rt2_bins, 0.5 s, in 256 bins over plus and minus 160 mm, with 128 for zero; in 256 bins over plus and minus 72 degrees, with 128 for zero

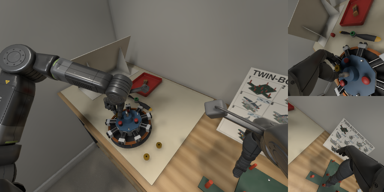R 528 -232 1073, 0 0 -100, 100 0 0, 96, tips 15 -12 123, 21 106 124, 4 106 125, -13 107 122, -28 104 102. L 462 210 938, -23 -1 -97, -40 -91 11, 22, tips 15 -28 125, 24 -66 126, 6 -66 125, -10 -40 64, -21 -39 58. Base. Camera 282 -162 1398, 51 53 -68, 67 -74 -8

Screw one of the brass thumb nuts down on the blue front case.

0 128 128 128 128 128 128 0 128 128 128 128 128 128 128 128 128 128 128 128 128 128 128 128 128 128 128 128 185 249 129 119 125 128 132 127 128 131 127 128 128 125 128 128 125 128 128 128
